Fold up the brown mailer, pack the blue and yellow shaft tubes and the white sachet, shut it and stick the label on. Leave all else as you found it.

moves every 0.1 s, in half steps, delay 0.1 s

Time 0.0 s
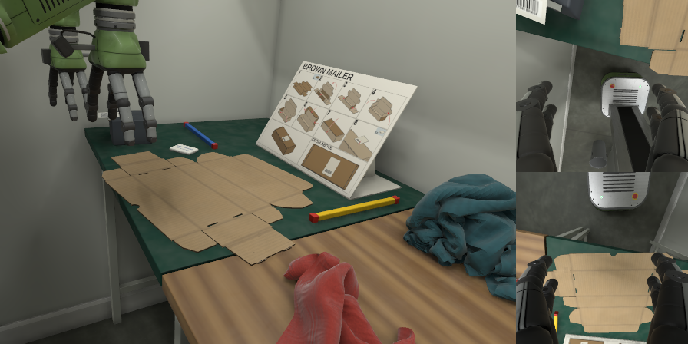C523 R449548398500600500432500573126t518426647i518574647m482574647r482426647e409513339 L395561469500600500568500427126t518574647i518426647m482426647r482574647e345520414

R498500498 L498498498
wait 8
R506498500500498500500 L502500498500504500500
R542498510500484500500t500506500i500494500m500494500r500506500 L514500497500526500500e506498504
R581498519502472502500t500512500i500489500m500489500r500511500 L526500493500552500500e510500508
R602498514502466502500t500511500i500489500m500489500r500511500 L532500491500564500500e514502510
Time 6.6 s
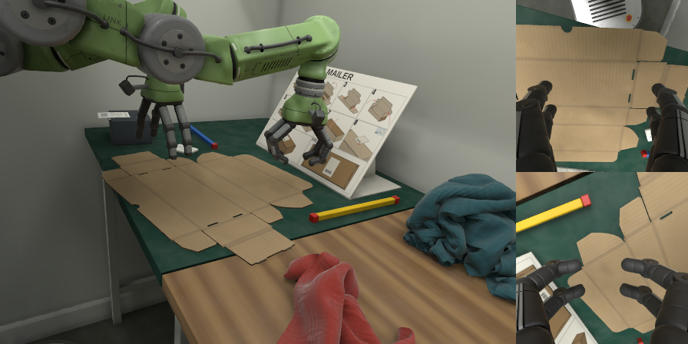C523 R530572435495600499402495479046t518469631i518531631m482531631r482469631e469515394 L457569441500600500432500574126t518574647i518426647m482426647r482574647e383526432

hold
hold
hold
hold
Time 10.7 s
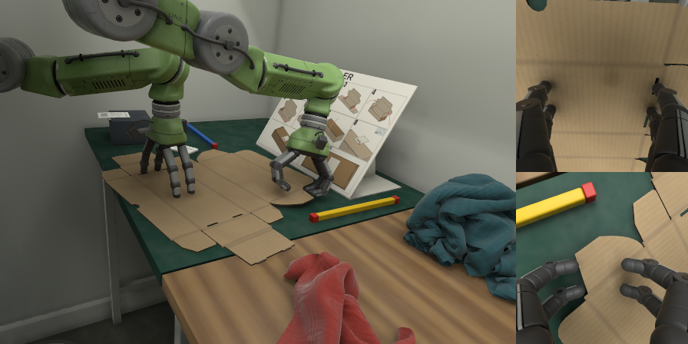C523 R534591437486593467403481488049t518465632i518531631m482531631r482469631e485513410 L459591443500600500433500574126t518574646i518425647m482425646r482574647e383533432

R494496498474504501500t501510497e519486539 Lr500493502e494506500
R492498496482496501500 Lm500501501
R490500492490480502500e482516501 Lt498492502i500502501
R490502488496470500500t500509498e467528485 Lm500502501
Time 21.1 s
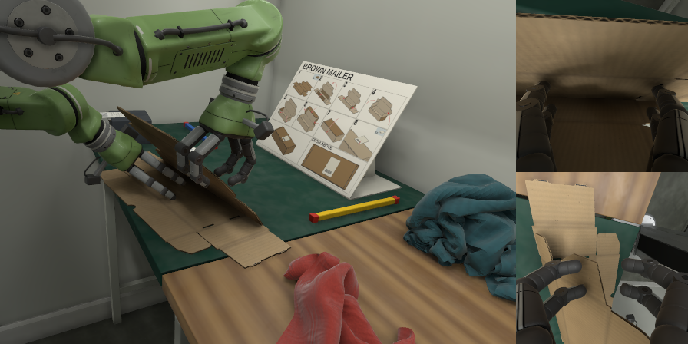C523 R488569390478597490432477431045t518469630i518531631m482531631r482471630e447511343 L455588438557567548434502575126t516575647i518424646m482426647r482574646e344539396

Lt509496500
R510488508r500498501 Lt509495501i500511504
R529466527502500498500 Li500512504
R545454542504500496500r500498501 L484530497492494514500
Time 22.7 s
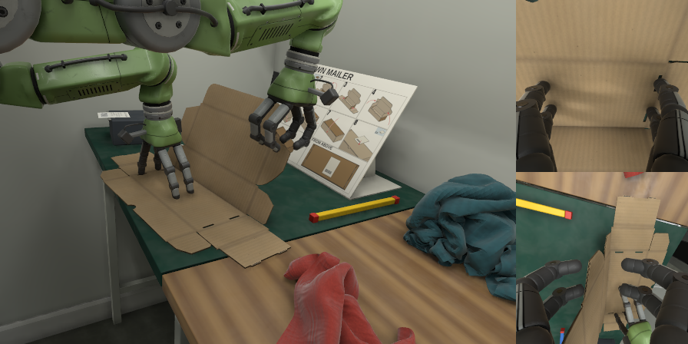C523 R519556414488599499429491430045t518469630i518531631m482531631r482469631e470501363 L459591442508599508434500575126t525575646i518424645m482426647r482574646e382535407

R450466452519506475500e417556425 Lt497493502e488504496
R432488450517506475500e403564418 Lt497493503i500519506e488504496
R421514459515504479500 Lt497493503
R417538473511502482500 L500518498t497493503i500520507
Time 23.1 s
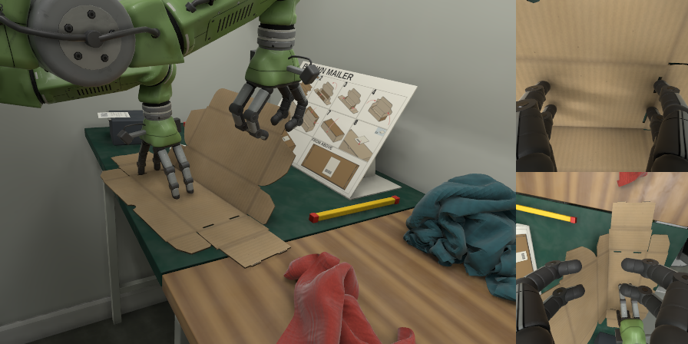C523 R511548404506599514427514433045t518469630i518531631m482531631r482469630e453512348 L458591442509599508433500574126t523575646i518424645m482426647r482574646e382535407

R416556485506500486500 L516500487500500500500t497492503
R418566489506500490500 L531478477500500502500t497491503
R420570489506500490500 L541462473t496493502
R420568485506500490500 L543448476502500498500t498502500i500499500
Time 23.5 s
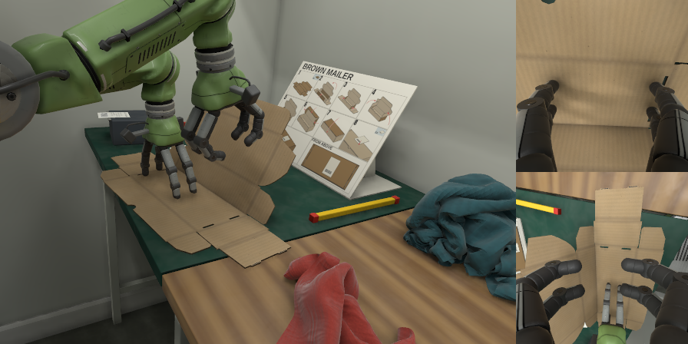C523 R494558400518596520429527436045t518469630i518531631m482531631r482469630e435524332 L461589439508599507433500574115t520569648i518438651m482426647r482574646e385534408

R418564485506500490500 L536442487504500496500t500506498i500487496
R416564485508500488500 L532440503508500492500t501506498i500485495
R416566487508500488500 L529444517510500488500i500488495
R432554490506500492500 L523456521508500490500
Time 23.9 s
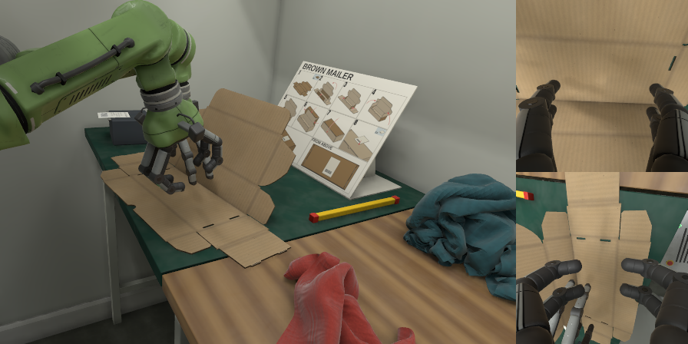C523 R477572398526593525431536437045t518469630i518531631m482531631r482469630e425529316 L470578437510599510432500574124t518572647i518432649m482426647r482574646e391530408

R466528495 L512476512t500501500
R492508500 L502494504502500498500
hold
R498500500500500500500
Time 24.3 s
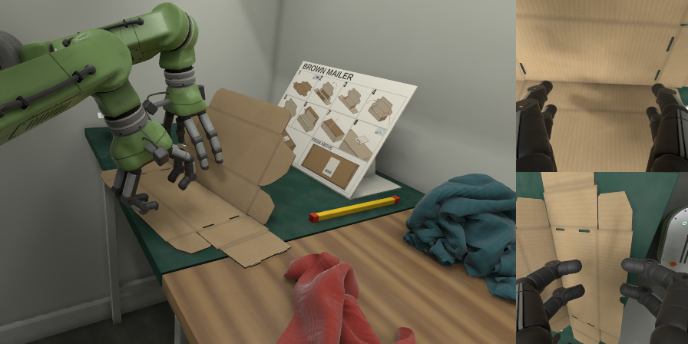C523 R469579396530591527432540438045t518469630i518531631m482531631r482469630e423531308 L473572440515598514432500574126t518574647i518426646m482426647r482574646e393528408

L498498498
hold
hold
hold
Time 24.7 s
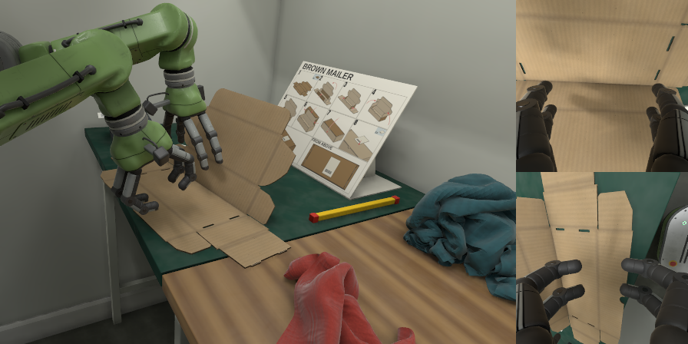C523 R469579397530591527432540438045t518469630i518531631m482531631r482469630e423531308 L473572440515598514432500574126t518574647i518426646m482426647r482574646e392529408

R496500498
hold
hold
hold
R490526492504502494500 L517496515500502500500
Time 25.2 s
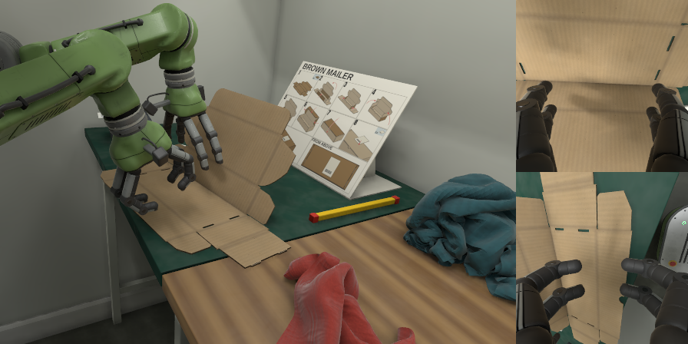C523 R468579396530592527432540438045t518469630i518531631m482531631r482469630e423530307 L473572440515598514432500574126t518574647i518426646m482426647r482574646e392529408

R483552485508504488500 L537496529500504500500
R486556488508504490500 L545494534
R494544494 L541498529500502498500
R498524498 L527502523500502498500
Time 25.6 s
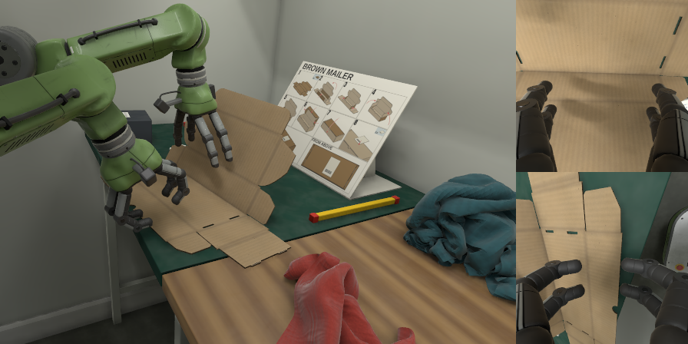C523 R466587395535589530434546442045t518469630i518531631m482531631r482469630e423532302 L480571444515598514434500575126t518574647i518426646m482426647r482574646e399526412

R496508500 L515506517
L510510512
L510510510
L510512510
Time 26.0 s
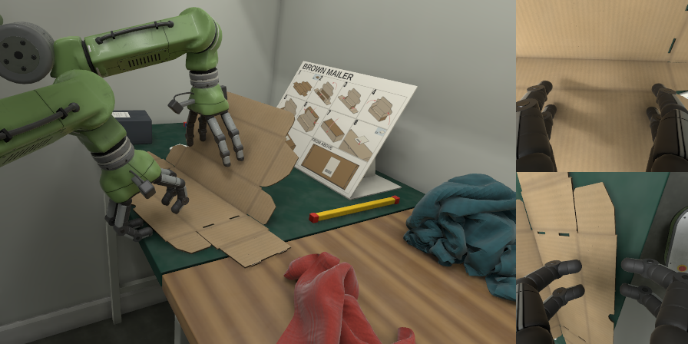C523 R466591395536588531433547442045t518469630i518531631m482531631r482469630e423532301 L485573449516598513434500576126t518574647i518426646m482426647r482574646e404524414

R502500500 L512512510
R512500508500500502500 L512512510
R521500519498500502500 L510510508
R525500525496500504500 L504504506
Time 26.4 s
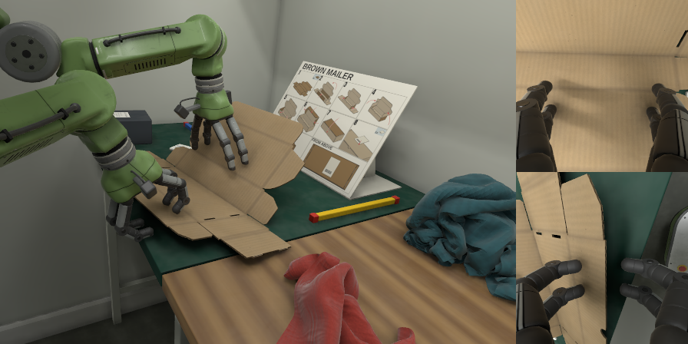C523 R467591395535589531433547442045t518469630i518531631m482531631r482469630e423532302 L488575451516598513434500576126t518574647i518426646m482426647r482574646e406524415

R523500523 L500500502
R514500512
hold
R498498500500500500500
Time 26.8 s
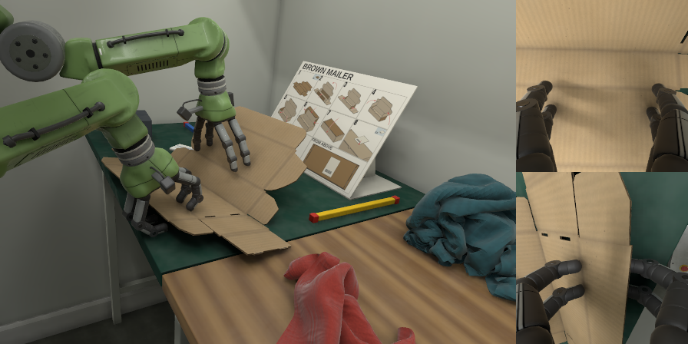C523 R472591399533590529432544441045t518469630i518531631m482531631r482469630e424534309 L488576452516598513434500575126t518574647i518426646m482426647r482574646e407524416

hold
hold
hold
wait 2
L496498498
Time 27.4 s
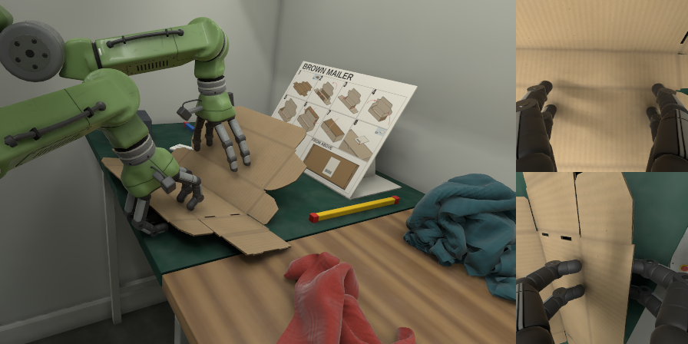C523 R472591400533590529432544441045t518469630i518531631m482531631r482469630e424534310 L488576452516598513434500576126t518574647i518426646m482426647r482574646e407524416

hold
hold
hold
L486496490498500502500
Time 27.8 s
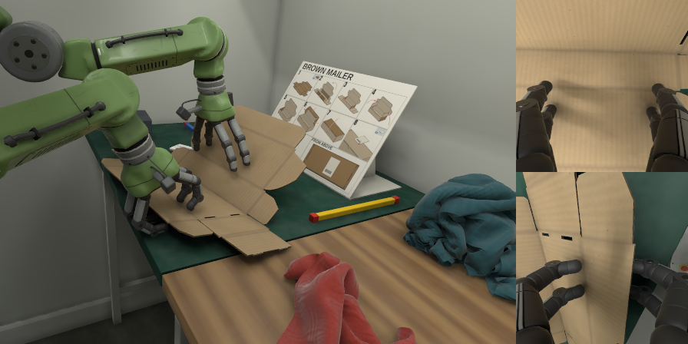C523 R472591399533590529432544441045t518469630i518531631m482531631r482469630e424534309 L488576452516598513434500576126t518574647i518426646m482426647r482574646e407524416

L473492479
L467492473498500502500
L467492471498500504500
L467492473496500504500
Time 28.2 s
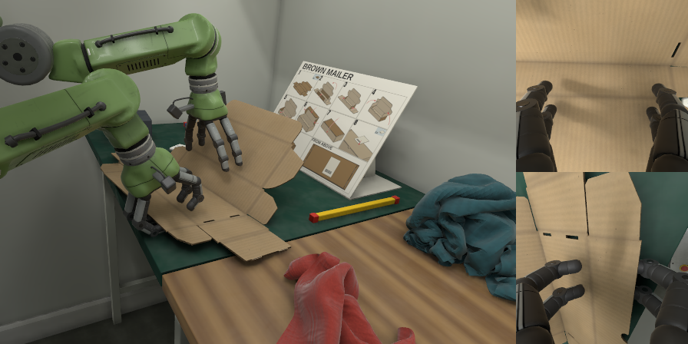C523 R472591400533590529432544441045t518469630i518531631m482531631r482469630e424534309 L483575447514598512435500576126t518574647i518426646m482426647r482574646e403525414

L467492473496500504500
L467492473496500506500
L465498475496500506500
L460520491492500510500
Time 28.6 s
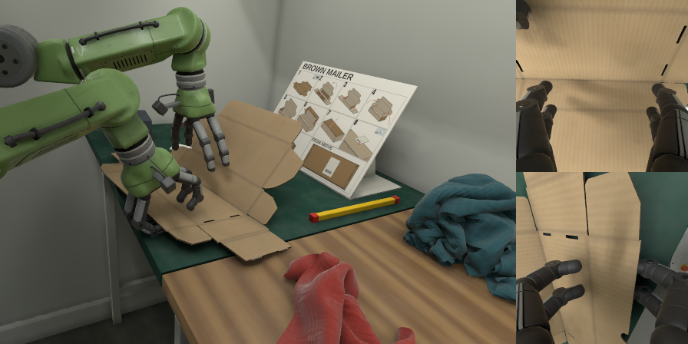C523 R472591400533590529432544441045t518469630i518531631m482531631r482469630e424534310 L476573441512599510435500576126t518574647i518426646m482426647r482574646e398526411

L456544508488500514500
L457556518487500516500
L465558521490500514500
L480552511494500508500
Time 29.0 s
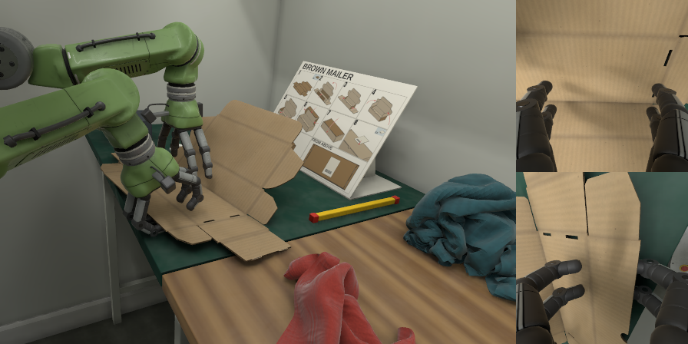C523 R472591400533590529432544441045t518469630i518531631m482531631r482469630e424534310 L467583443502600502434500576126t518574647i518426646m482426647r482574646e395527412

R500496500 L492544504
R504478502 L498540498500500500500
R510460508498500502500 L498536498
R521454521496500506500 L496532498i500501501
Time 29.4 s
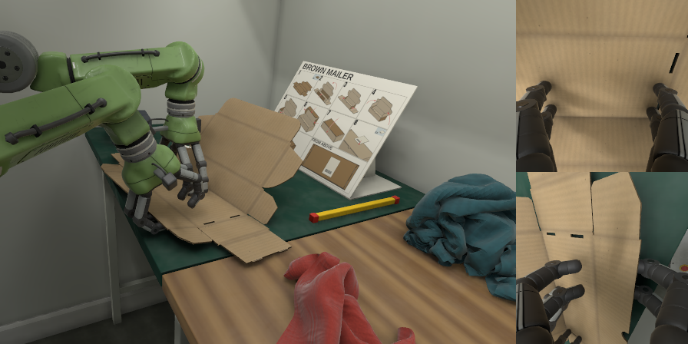C523 R473589400533590529432544441047t518469630i518533632m482533632r482469630e424534310 L466590444500600500434500576126t519576646i518425646m482426647r482574646e396529413

R531456531494500508500i500497498m500497498
R539466537496500504500i500495497m500495497 Lt499497501
R543476540500500498500 L492528498i500501501
R543488540506500494500i500493496m500492496 Lt498496501r500499501
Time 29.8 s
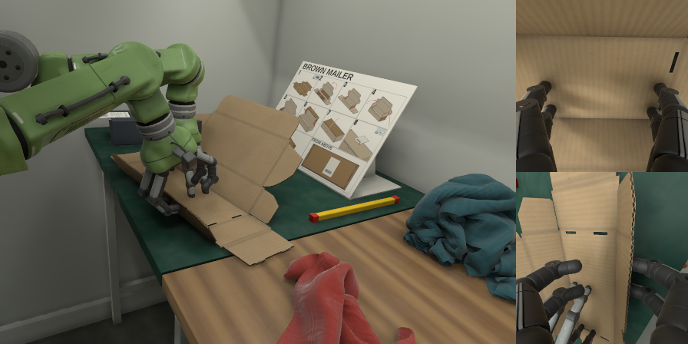C523 R479583405530592526431540440050t518469630i518536632m482536632r482469630e427534319 L467591444500600500434500575126t520576646i518425646m482426646r482575646e396529414

R541498539508502490500i500492496m500491496
R537510537508502488500m500491497 L490524498t498496502i500503502m500502501
R533518533508500490500i500494499m500491498 Lt498496502r500498501
R521516523506500494500m500491498 Lt498496502i500504502
